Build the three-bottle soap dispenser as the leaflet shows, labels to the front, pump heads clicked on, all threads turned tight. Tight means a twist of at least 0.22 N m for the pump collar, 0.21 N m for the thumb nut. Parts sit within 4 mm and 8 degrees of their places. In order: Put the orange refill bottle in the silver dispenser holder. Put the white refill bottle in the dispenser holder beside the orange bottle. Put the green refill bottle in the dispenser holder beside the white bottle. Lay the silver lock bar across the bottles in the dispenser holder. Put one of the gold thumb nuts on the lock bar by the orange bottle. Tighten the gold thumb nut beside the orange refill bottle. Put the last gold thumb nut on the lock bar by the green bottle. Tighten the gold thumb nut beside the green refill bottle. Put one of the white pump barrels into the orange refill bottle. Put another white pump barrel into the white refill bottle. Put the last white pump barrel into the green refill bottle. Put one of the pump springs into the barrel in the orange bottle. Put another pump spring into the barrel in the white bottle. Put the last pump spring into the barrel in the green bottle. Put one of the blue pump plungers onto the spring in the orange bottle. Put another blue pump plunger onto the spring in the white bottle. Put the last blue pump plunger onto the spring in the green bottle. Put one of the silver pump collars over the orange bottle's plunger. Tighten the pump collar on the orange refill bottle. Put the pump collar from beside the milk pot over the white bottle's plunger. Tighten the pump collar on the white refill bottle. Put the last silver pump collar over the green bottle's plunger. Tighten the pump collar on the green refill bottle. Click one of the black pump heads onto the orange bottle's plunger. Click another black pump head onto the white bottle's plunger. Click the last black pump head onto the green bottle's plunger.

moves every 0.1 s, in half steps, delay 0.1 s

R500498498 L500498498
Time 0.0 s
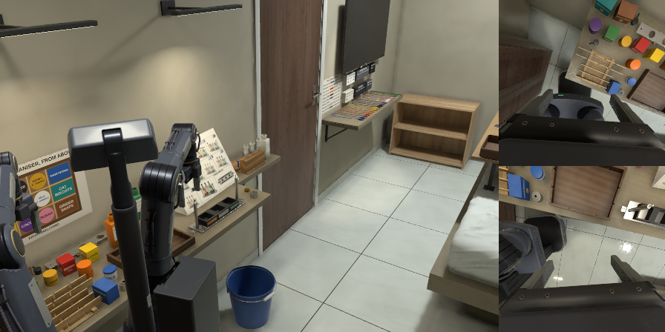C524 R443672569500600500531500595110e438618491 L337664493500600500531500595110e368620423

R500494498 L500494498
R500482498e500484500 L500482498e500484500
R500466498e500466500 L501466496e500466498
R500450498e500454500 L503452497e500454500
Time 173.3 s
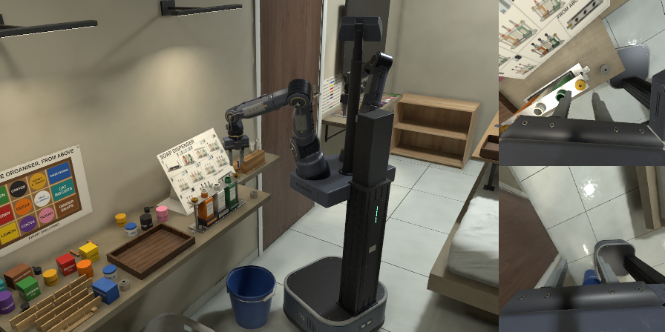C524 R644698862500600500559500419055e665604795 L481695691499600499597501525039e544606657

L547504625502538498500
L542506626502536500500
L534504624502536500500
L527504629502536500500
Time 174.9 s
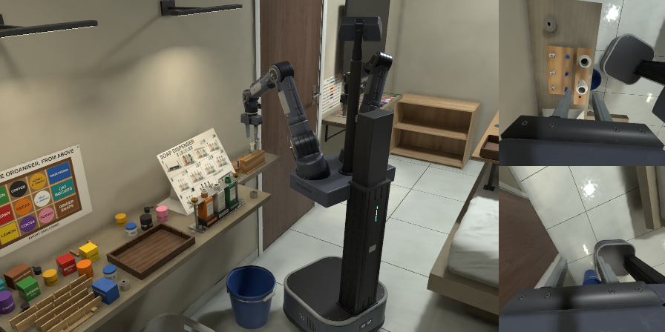C524 R644698862499600500559500419055e665604794 L498700786500600499581499441039e533601729

hold
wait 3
L499498496
hold
L499498496
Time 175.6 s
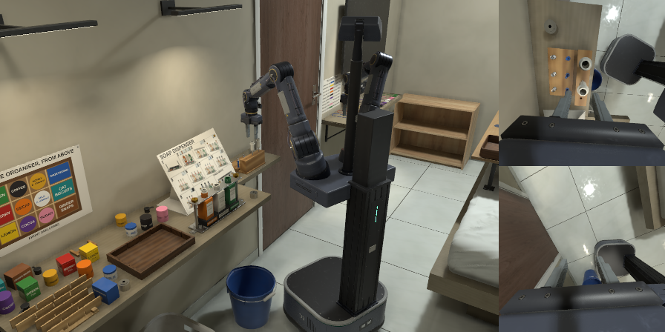C524 R644698862499600500559500419055e665604794 L498700787500600499581500441039e533601729

hold
hold
L501514496
L501530494
L503540495
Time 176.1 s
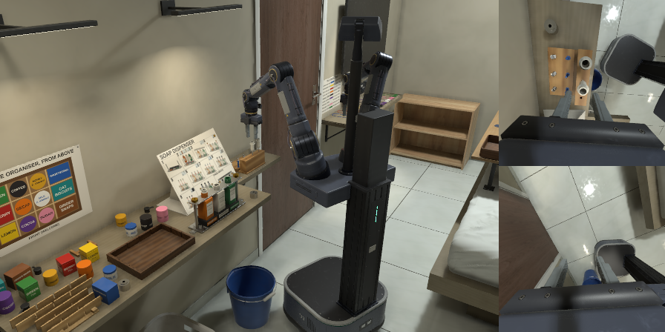C524 R644698862499600500559500419055e665604794 L498700787500600500581500441039e533601730

L503536495502500500461
L501522496
hold
hold
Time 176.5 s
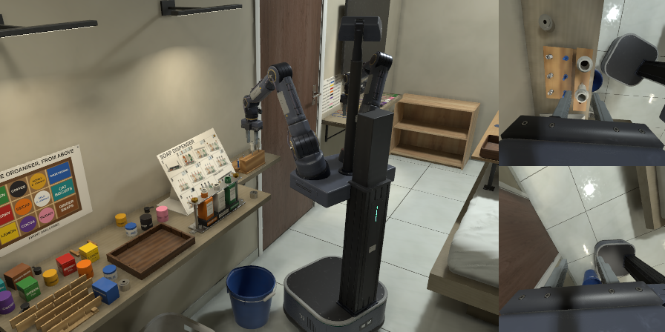C524 R644698862499600500559500419055e665604794 L498708786500600500581500441036e531602732

hold
hold
L500496498
L500482498
L500462498
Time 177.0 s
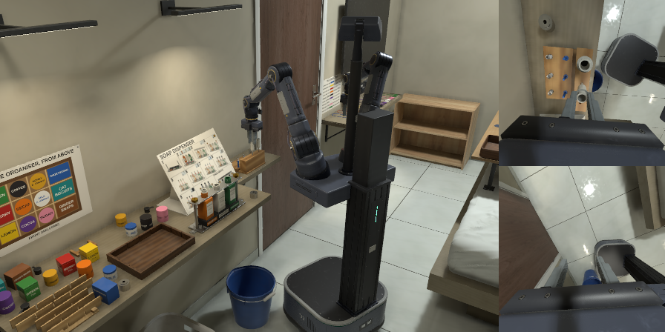C524 R644698862499600500559500419055e665604794 L498707786500600500581500441019e531602732

L500436498
L501418496
L500408492500498500500
L496410483500494500500e514484462
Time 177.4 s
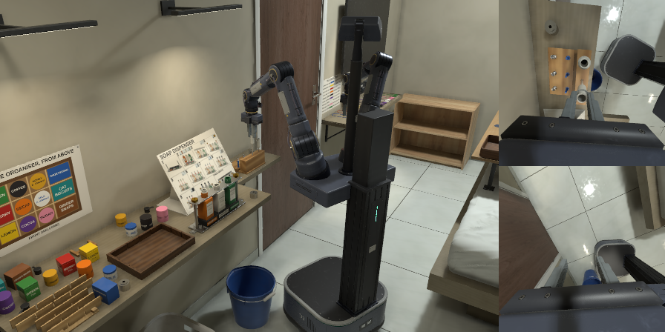C524 R644698862499600500559500419055e665604794 L498696786500600500581500441019e533600726

L485428454500486500500
L474444421500476500500
L465460390500468500500
L463472379498464500500
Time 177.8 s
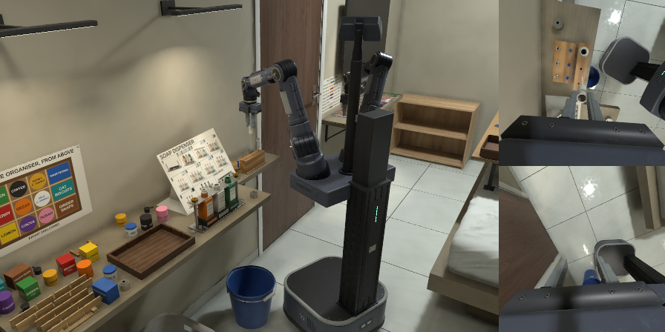C524 R644698862499600500559500419055e665604795 L496681778499600501586501449019e535596714

L462476375498460500500
L463478377498460500500
L461478377500462500500
L460478375500462500500
